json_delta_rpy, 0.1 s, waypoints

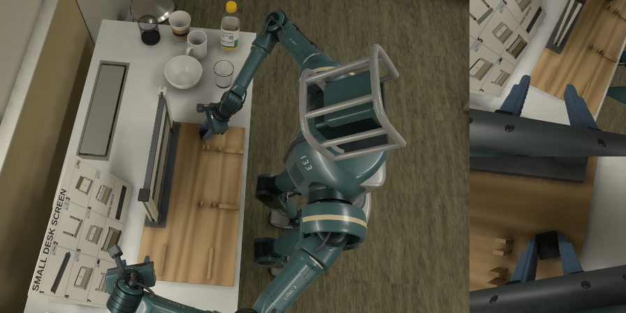R 428 -220 27, 45 19 -87, 38 -93 0, 29. L 544 333 323, 13 -50 -86, -97 -25 0, 50. Base. Camera 317 510 1443, -1 -41 -91, -100 -8 4

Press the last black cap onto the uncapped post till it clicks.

{"right": {"position": {"x": 0.0, "y": -1.0, "z": 12.0}, "rotation": {"roll": 0.0, "pitch": -0.1, "yaw": 0.0}, "grip": 0.00}, "left": {"position": {"x": 0.0, "y": -0.8, "z": 0.0}, "rotation": {"roll": 0.2, "pitch": 0.2, "yaw": -0.1}}, "base": {"forward": 0.1, "left": 0.0, "turn_left": 0.0}}
